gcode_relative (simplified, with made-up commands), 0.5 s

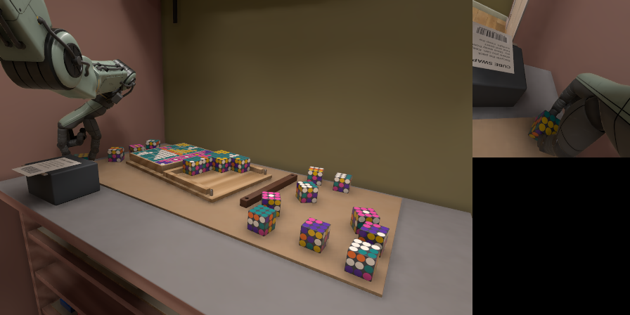R 585 254 49, 0 0 -100, -59 81 0, 20, tips 20 29 149, 20 83 150, 8 53 83, -13 48 74. Base. Camera -70 -377 296, 93 23 -28, 25 -97 4

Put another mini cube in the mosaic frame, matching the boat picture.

G91 G1 X0.2 Y-1.3 Z46.5 A0.0 B-0.2 C-1.5 S4.6
M100 (middle) 0.1 0.6 -4.9
M100 (ring) 0.0 1.7 -4.1
